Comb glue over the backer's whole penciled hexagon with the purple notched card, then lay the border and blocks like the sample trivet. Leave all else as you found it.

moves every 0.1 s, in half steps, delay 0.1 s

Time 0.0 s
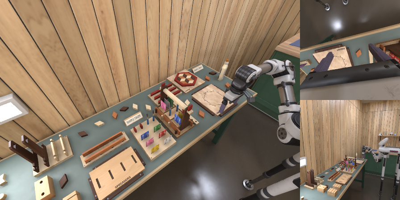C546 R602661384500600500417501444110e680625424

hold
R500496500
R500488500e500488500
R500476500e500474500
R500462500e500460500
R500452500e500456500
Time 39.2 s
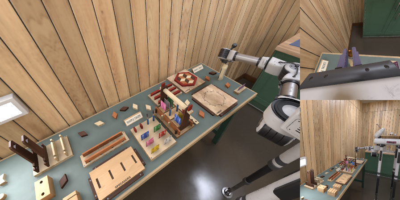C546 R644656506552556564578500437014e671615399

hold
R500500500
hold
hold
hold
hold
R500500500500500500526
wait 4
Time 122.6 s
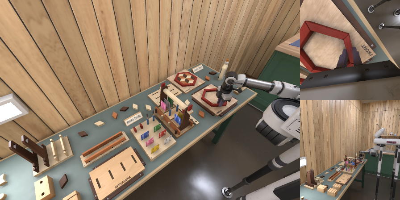C546 R612695420500600500510500400017e691637378

hold
hold
hold
hold
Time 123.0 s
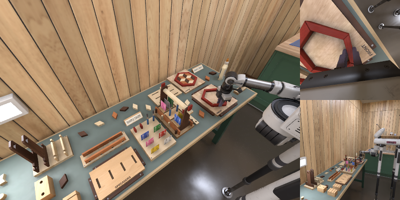C546 R612695420500600500510500400017e691637378

R500500500500500500513
hold
hold
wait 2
R500492500
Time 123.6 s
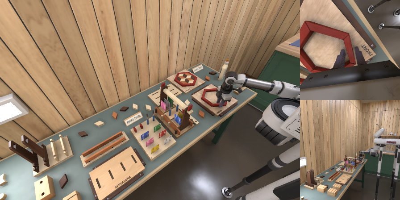C546 R612695420500600500510500400030e691637378

R498478500500498500524
R483466492500488500500
R461464482500470500500
R442472474500452500500
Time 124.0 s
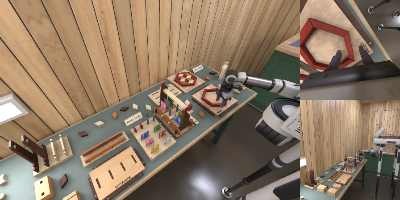C546 R608690419500600500518500402054e690634380

R435480470500438500500
R435486468500430502500
R435490468500428502500
R437496470500428500500
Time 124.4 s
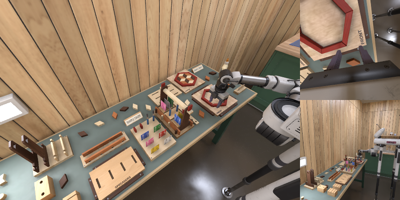C546 R596686412500600500560500420054e683631389

R435498470500428500500e456502546
R435504468500430500500e447508546
R433508468500436502500
R444516474500452500500
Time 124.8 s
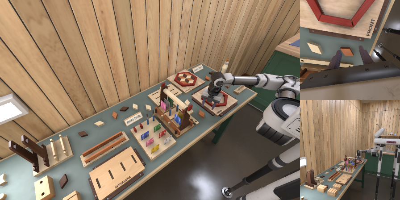C546 R581687405500600500592500461054e673632399

R461522482500470500500
R480520490500486500500
R493512496
hold
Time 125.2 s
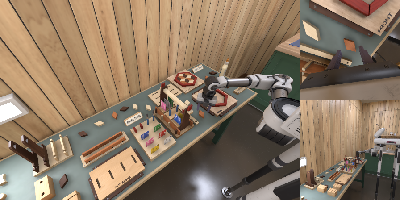C546 R577691403500600500595500470054e668633402

hold
hold
R502508500500502500500
R504518501
R504530501500504500500
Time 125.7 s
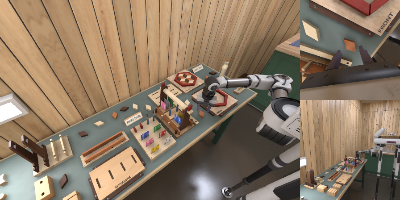C546 R578692404500600500595500469054e669634402

R502536502
R500536500
R500528500
hold
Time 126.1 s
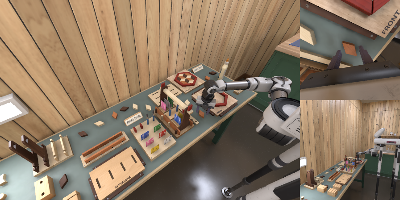C546 R578698404500600500595500468054e669637401

hold
R500500500
R500500500500500500472
hold
hold
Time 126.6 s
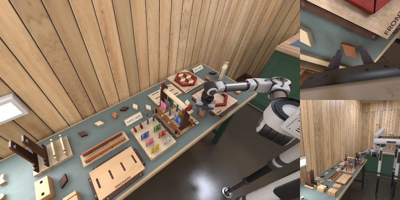C546 R578699404500600500595500468053e669637401

hold
hold
hold
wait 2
R500492500500500500490
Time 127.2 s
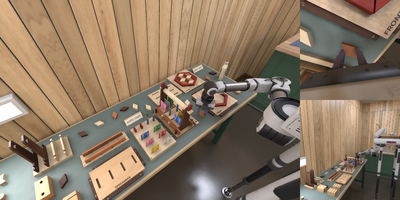C546 R578699404500600500595500468033e669637401

R500474500
R500460500
R500454500
R500464500
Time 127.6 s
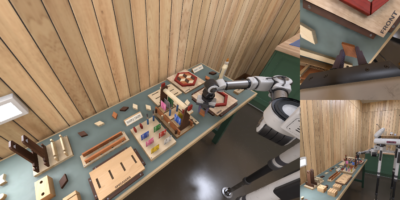C546 R578693404500600500595500468033e669634402

R500480500
hold
hold
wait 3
R507490508500496500500
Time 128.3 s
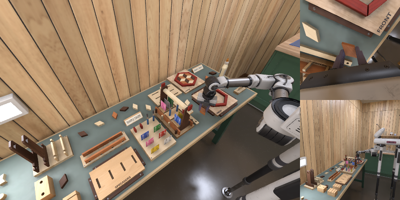C546 R578690404500600500595500468033e669633402

R517480516500488500500
R534474532500470500500
R546476542500452500500e541494470
R555482548500438500500e544494464
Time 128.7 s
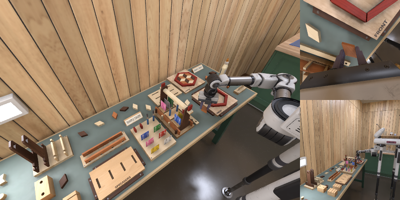C546 R583686408500600500598500481033e674630398

R555488548498432500500e542492466
R557490551500428500500e533490468
R556494553500430500500e531498470
R557502551500436500500
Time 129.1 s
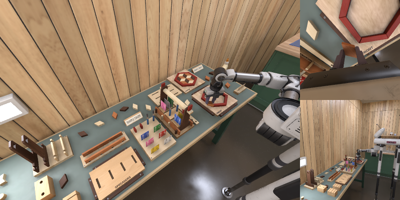C546 R595684419500600500594500533033e681629391

R555510548500444500500
R540520535500462500500
R522524521500482500500
R507518508
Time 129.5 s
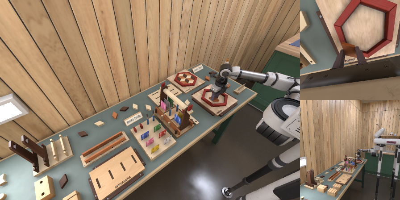C546 R603687427500600499582501558033e685631388

hold
hold
hold
R500504500
R500508500
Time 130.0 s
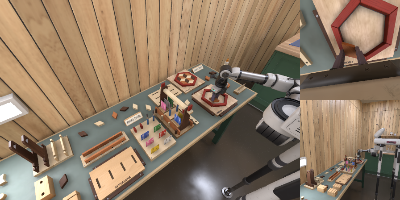C546 R603688427500600500582501558033e685631387

R502512500500498500500
R502512500
R500512500
R498512498
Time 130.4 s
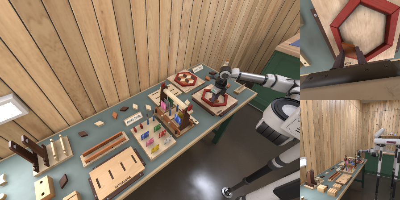C546 R603690427500600500581500558033e685632387

R497512495
R497510495
R497510495
R500506500
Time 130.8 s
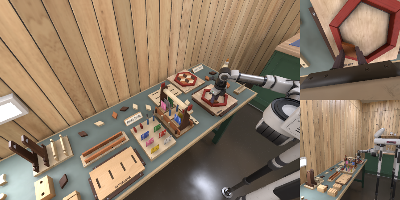C546 R603692426500600500581501558033e685633387

R502504502500500500510
R502500502500500500506
hold
R500500500
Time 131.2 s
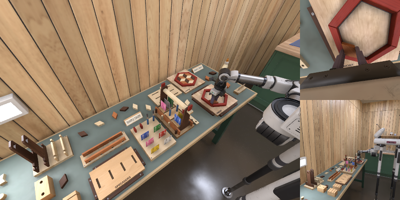C546 R603693427500600500581500558041e685633387

R500500500
R502498502
R503496505500500500460
R503496505500500500460
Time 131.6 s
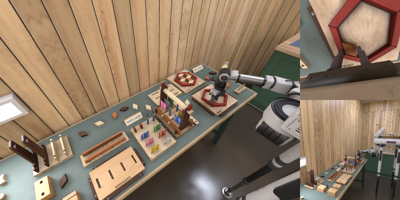C546 R603693427500600500581500558039e685633387

R500498502500500500468
hold
hold
hold
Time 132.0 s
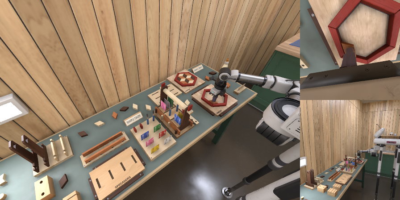C546 R603693427500600500581500558000e685633387

R500502500
R500506500
R500510500
R499508496
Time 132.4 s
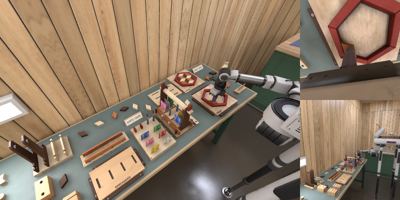C546 R603693427500600500581500558000e685633387

R497506493
R496506489
R495506487
R495506487
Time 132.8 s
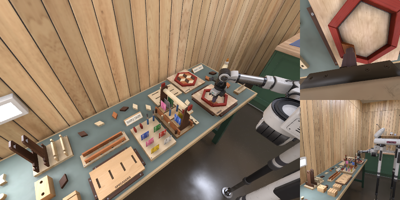C546 R603693426500600501581500558000e685633387

hold
hold
R497494495
R500482498498500500540
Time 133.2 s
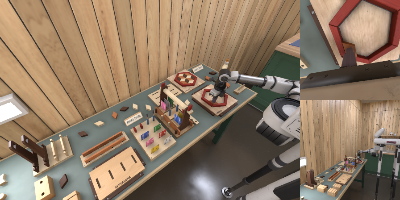C546 R602693425500600500581500558000e685633387

R514470511500500500540
R534466523500500500540
R555470538500500500540e519490477
R569474549500500500536
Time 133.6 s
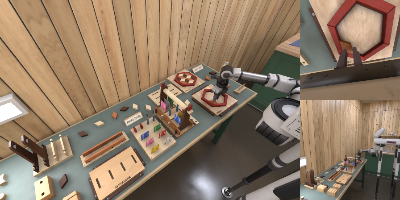C546 R608687429500600500581500558032e687630385

R571480550
R564482544
R546488532
R532490521
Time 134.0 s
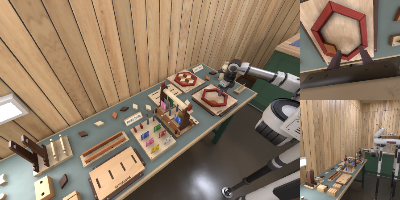C546 R621683439500600500581500558054e691628380

R516494512
hold
hold
hold
B500498500
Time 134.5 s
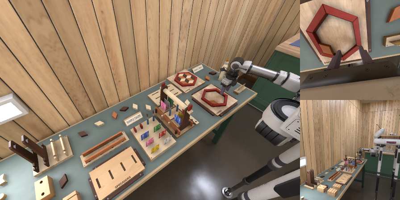C546 R623683440500600500581500558054e691628380

B501492500
B502484500
B504475500
B505467501
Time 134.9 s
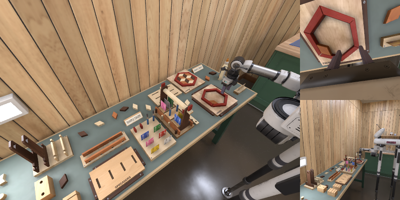C546 R628683444500600500581500558054e695628384

B505462501
B505460501
B505460500
B505462501
